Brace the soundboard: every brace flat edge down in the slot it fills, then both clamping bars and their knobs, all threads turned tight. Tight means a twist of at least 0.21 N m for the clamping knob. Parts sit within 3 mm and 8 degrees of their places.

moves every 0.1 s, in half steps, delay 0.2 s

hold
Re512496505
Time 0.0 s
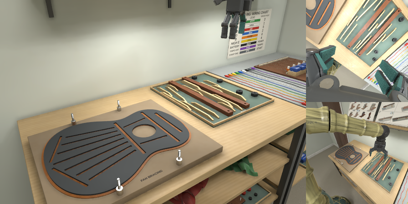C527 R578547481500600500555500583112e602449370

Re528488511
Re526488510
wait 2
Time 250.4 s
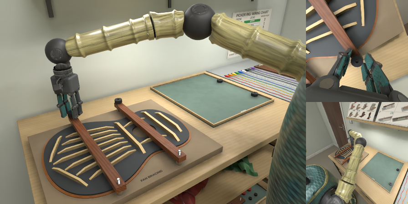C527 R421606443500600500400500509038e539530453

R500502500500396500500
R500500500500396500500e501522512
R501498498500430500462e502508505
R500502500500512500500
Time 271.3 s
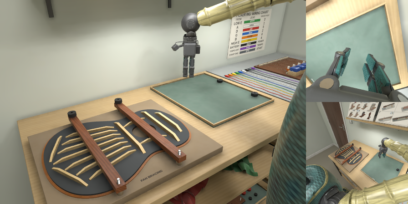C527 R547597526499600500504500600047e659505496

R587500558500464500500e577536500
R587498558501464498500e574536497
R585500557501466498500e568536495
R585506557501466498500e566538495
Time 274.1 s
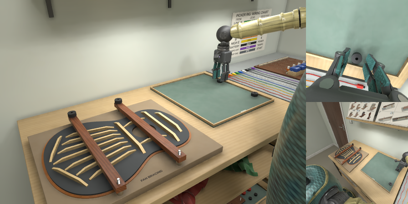C527 R592618556500600500446500584047e693530497

hold
hold
R498498499501500498460
R498498499501500498460
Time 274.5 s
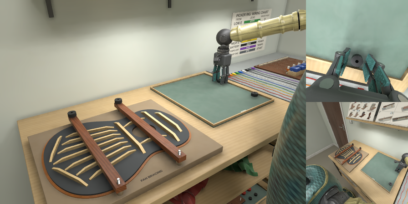C527 R593620556500600500446500584047e693531497

R498498499500500500460
R501500498500500500473
hold
hold
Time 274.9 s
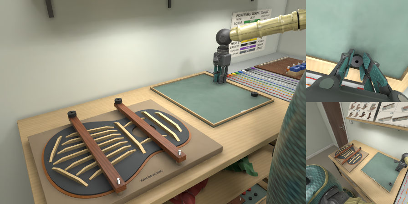C527 R593620556500600500446500584027e693530497

R498498499
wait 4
R500476500
R499452497
R496434491500498500500
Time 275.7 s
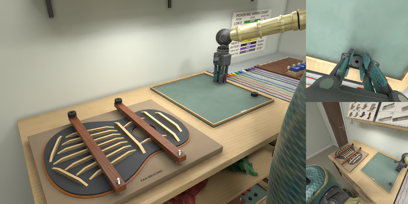C527 R593620556501600500446500584027e693530497

R493428483500494500500e510486490
R486430467500482500500e512488490
R479440450500470500500
R472454438500464500500
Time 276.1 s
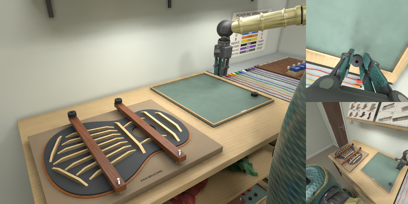C527 R592607554500600500444500583027e695527495

R468470428498462499500
R467480426498462499500
R467490426498464499500e496494500
R466496423500464500500
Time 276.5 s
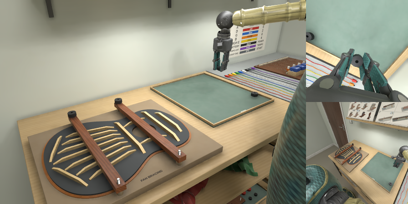C527 R585597539500600501423500563027e695522493

R467498421499464502500
R467498421497464501500
R466500423498464499500
R466500423498462499500e479490505
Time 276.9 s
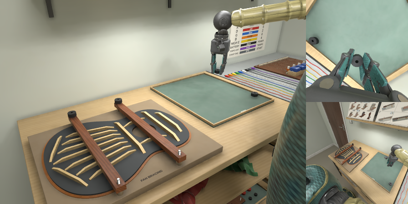C527 R579596525500600501410500543027e694521493

R466498423499462502500e479492505
R468500424499464502500e475488505
R466500423498464499500e472484506
R466500423498464499500
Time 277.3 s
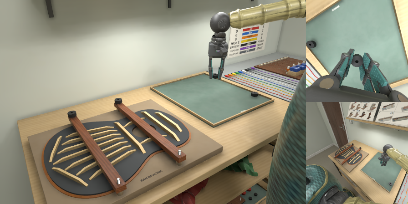C527 R572596508500600501401500516027e690518494

R466498423499464502500
R468500424499464502500
R466500423498464499500
R466500423498464499500e453482507
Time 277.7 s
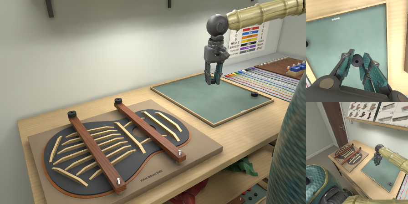C527 R564596489500600501401500484027e680512495

R466500423499464502500e456486506
R468500424499462502500e451482503
R467500426498462499500e444480502
R465500425498464499500e443478501
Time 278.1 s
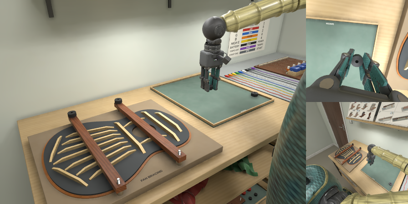C527 R557596474500600501408500461027e672508496

R466498423497464501500e439480499
R466498423499464502500e437482498
R466500423499464502500e434484497
R465500425498464499500e430482495
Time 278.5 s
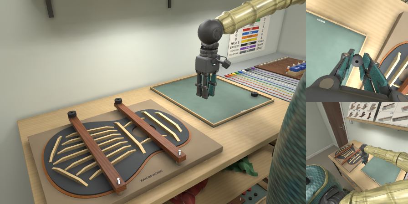C527 R549596455500600500425501434027e655502496

R466500423498464499500e427484493
R466500423499464502500e428486491
R465500425499464502500e426488490
R465500425497464501500e422490488
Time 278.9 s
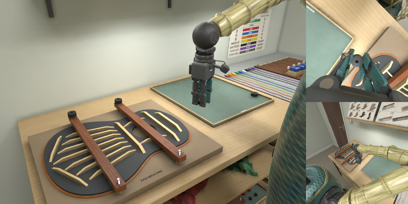C527 R542596438501600501446501416027e638498494

R465500425498464499500e422490485
R466498423500464500500e422492481
R466500423499464502500
R466500423497464501500
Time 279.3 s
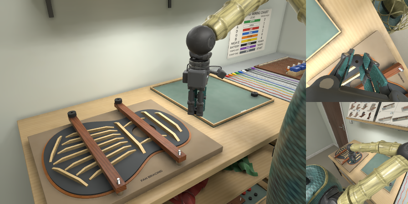C527 R536596424501600501469501405027e625496491

R465500425498464499500
R465502425500462500500e418502475
R466504423499462502500e420508476
R467506426497464501500e422508472
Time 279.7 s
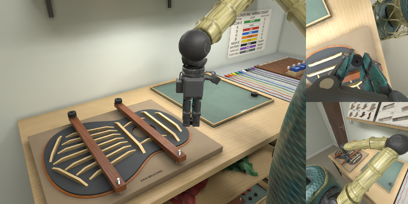C527 R527596405501600501500501400027e602494484

R469508427497466501500e424508469
R474514438500474500500e434510471
R480518453500482500500
R487516473
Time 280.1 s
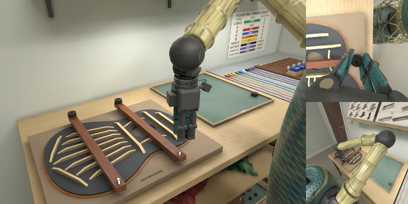C527 R520597388500600500527500404027e586496477

R494510490499498502500
R499504497
hold
hold
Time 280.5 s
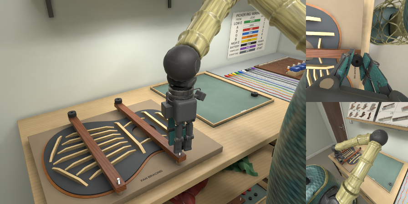C527 R518601383500600500532500405027e581497475

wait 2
R502502501
hold
R502500501
hold
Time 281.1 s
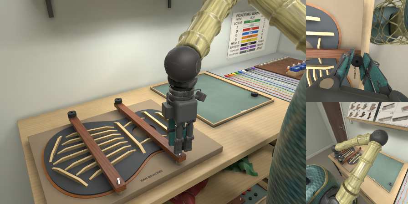C527 R518601383500600500532500405027e581497475

hold
hold
R500506500
R499510502
R499510502
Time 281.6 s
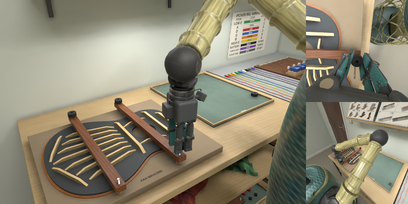C527 R518601383500600500532500405027e581497475

R498508499
R501508498
R500506500
R500504500
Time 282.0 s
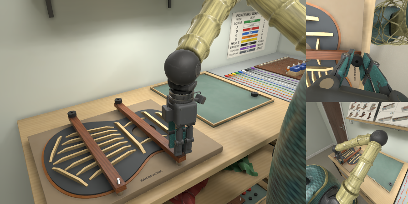C527 R518603384500600500532500405027e580498475

hold
hold
hold
R500504500
R500508500500508500500
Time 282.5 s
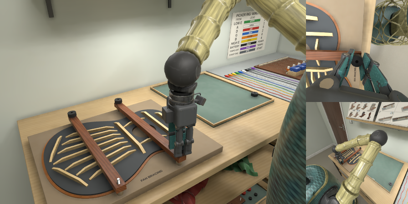C527 R518604384500600500532500405027e580498475

R498508499500544500500e499484488
R498502499500584500500e505462473
R500502500500604500500
R500502500500608500500e507444456
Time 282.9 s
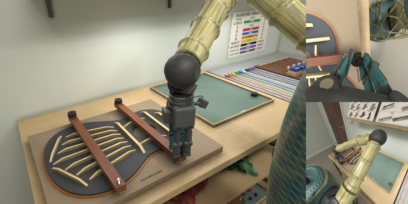C527 R518605384500600500499500400027e580494472

R500502500502608501500
R500502500502610501500e507440445
R500502500502610501500
R500502500502610501500
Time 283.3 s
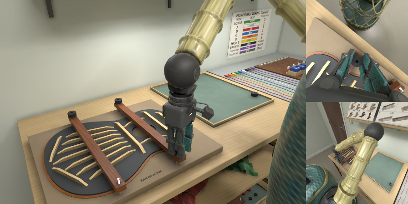C527 R518605384500600500426500433027e582481461

R500502500502610501500e509438423
R500502500502610501500
R500502500502608501500
R500502500502608501500
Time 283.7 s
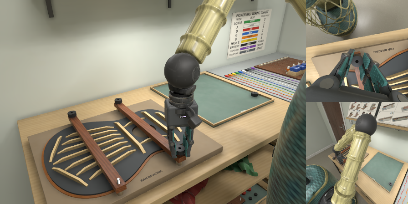C527 R518605384500600499401500511027e584468446

R499502502503610499500
R499500502503610499500e503454397
R499500502503610499500
R499500502503610499500
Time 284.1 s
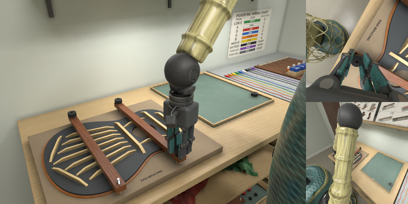C527 R518605384500600499441501581027e586457425

R499500502503610499500
R499500502503608499500
R499500502503608499500
R500500500503608499500e501488401
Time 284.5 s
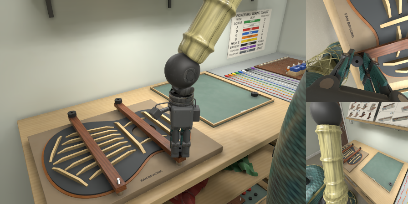C527 R518605384500600499511501599027e586451408

R500500500503604499500e500494428
R499500502503598499500e498498461
R499500502503570499500
R499500502503530499500
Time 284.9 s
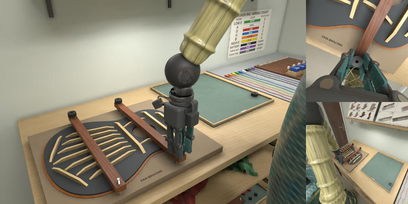C527 R518605384500600499579501561027e587449390

hold
R499500502501500498500
hold
R500500500500500500500
hold
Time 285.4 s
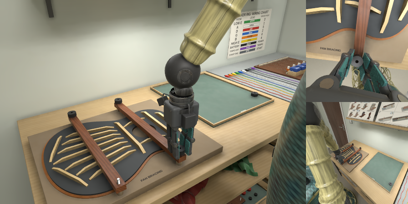C527 R518605384500600500591500541027e587449386

hold
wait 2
R500500500501452498511
R500500500501404498500
R500500500500390500500
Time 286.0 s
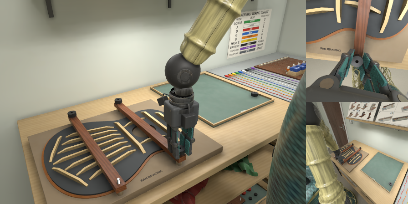C527 R518605384500600500589500545027e587449389

R500500500500390500500
R501500498500390500500e496522605
R500500500500392500500
R499502502500392500500
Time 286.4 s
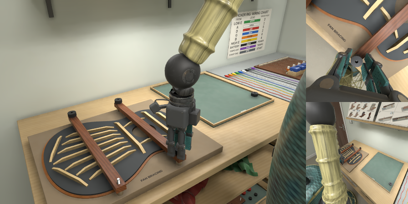C527 R518605384500600500526500596038e586452410

R501500498501392498500
R501500498501392498500e492548604
R500500500498392499500
R499502502498392499500
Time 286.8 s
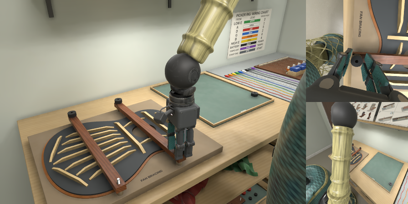C527 R518605384500600501446500584038e585460432

R500500500500390500500
R499500497500390500500e491562581
R501500498500392500500
R500502500500392500500e488564569
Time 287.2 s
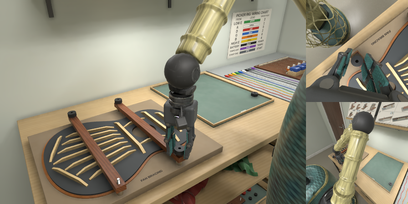C527 R518605384500600500401500516038e583473452

R501500498500390500500
R499500497501390498500e488564557
R500500500501406498462
R500502500500484500500
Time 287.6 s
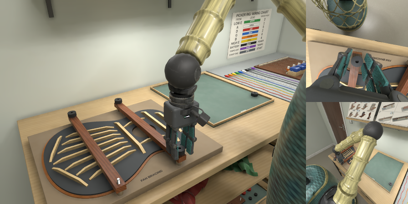C527 R518605384500600500422500437038e581487466

R501502498500568500500e506464472
R501500498500604500500
R501500498500612500500e509438441
R501500498500612500500
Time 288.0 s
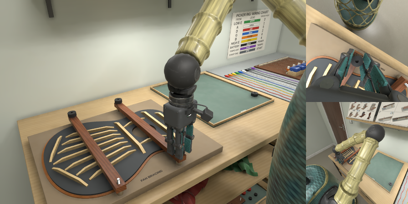C527 R518605384500600500418500442029e582483463

R501500498502610501500e509436428
R501500498502610501500
R501500498502610501500
R501500498502610501500
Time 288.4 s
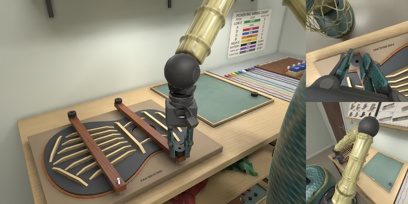C527 R518606384500600500403500523029e584470448

R500500500502610501500e506446404
R500500500502610501500
R498500499502610501500
R498500499503608499500
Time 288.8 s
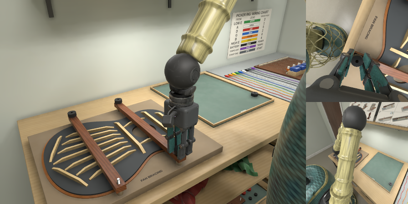C527 R518606384500600499452501588029e585458427

R498500499502608501500
R498500499502610501500e504476398
R497500501503610499500
R499500502502608501500
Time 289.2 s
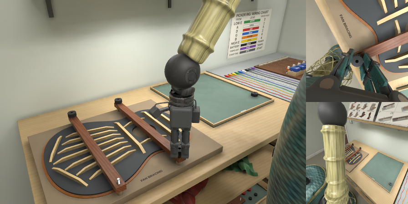C527 R518606384500600499533501594029e586451405

R499500502502608501500e501490405
R499500502503604499500e499496443
R499500502503598499500e498498470
R499500502500594500500e499500486
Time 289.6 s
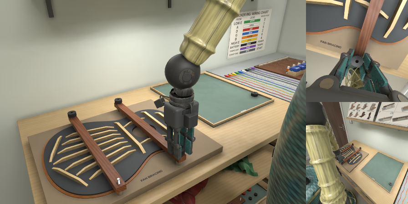C527 R518606383500600499592500539029e587449388

R499500502502594501500e499500497
R499500502503576499500e500500504
R499500502500538500500
R499500502500510500500
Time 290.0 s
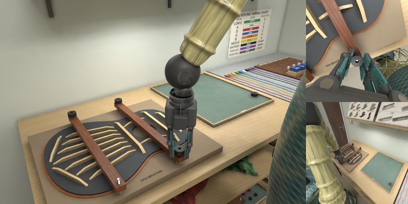C527 R518606383500600500595500469029e586449388

hold
hold
R501500503500452500510
R501500503500406500509
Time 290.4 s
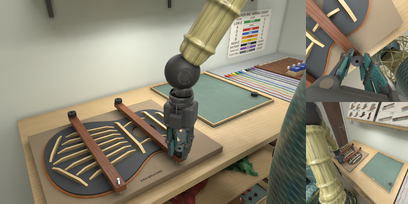C527 R518606383500600500591500460029e586449388

R499500502500390500500e498512597
R500500500501390498500
R499498497501390498500
R499500497500390500500e496528602
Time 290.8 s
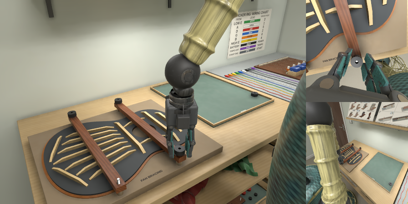C527 R518606384500600500597500525038e586451406

R502500501500390500500
R502500501500392500500
R499500497500392500500e493550603
R499502497501392498500
